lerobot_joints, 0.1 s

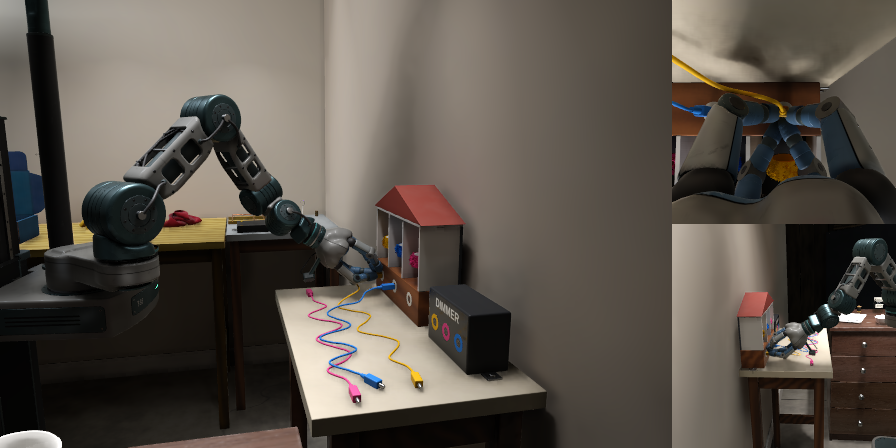R joints 39 -85 41 111 34 -20 -9, 689 151 60, 85 11 -52, 28 75 60, 3, tips 0 -19 154, 15 0 155, 0 2 155, -11 0 158. Torso joints 535. Base. Camera 515 -1008 371, 7 98 -17, 100 -7 0
{"j1.pos": 39.0, "j2.pos": -84.7, "j3.pos": 41.1, "j4.pos": 111.1, "j5.pos": 34.4, "j6.pos": -20.3, "j7.pos": -9.1, "grip.pos": 2, "thumb_x.pos": 0.0, "thumb_y.pos": -19.4, "thumb_z.pos": 154.2, "index_x.pos": 15.3, "index_y.pos": 0.0, "index_z.pos": 154.7, "middle_x.pos": 0.0, "middle_y.pos": 2.2, "middle_z.pos": 155.5, "ring_x.pos": -11.1, "ring_y.pos": 0.0, "ring_z.pos": 157.9, "t1.pos": 534.7, "forward.pos": 0.0, "left.pos": 0.0, "turn_left.pos": 0.0}

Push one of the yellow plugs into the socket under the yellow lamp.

{"j1.pos": 38.9, "j2.pos": -84.4, "j3.pos": 41.9, "j4.pos": 110.4, "j5.pos": 35.2, "j6.pos": -21.3, "j7.pos": -8.5, "grip.pos": 0, "thumb_x.pos": 0.0, "thumb_y.pos": -18.4, "thumb_z.pos": 154.2, "index_x.pos": 16.3, "index_y.pos": 0.0, "index_z.pos": 154.7, "middle_x.pos": 0.0, "middle_y.pos": 3.2, "middle_z.pos": 155.5, "ring_x.pos": -10.1, "ring_y.pos": 0.0, "ring_z.pos": 157.9, "t1.pos": 534.6, "forward.pos": 0.2, "left.pos": 0.0, "turn_left.pos": 0.0}
